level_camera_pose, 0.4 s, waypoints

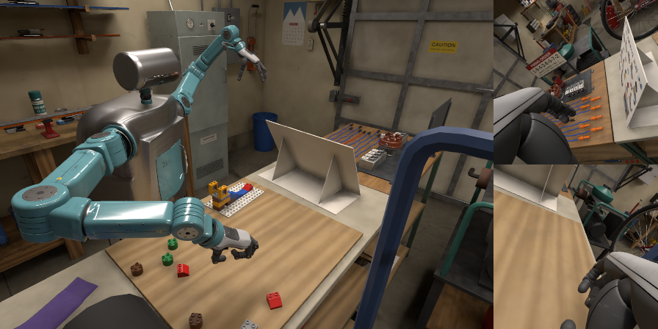R -29 552 551, -5 98 19, 97 0 26, 26, tips 16 19 107, 16 75 107, 6 44 75. L 23 250 1404, 0 100 0, -97 0 22, 96, tips 15 12 123, 21 -106 124, 4 -106 125. Base. Camera 657, 0 45 89, 100 -1 0
R493638388495598519597500526026t500500500i500500500m500500500 L506563601500600500403500522096t500500500i500500500m500500500 B500500500

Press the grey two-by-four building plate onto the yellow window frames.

R496640375501598522600500495026t500499500i500501500
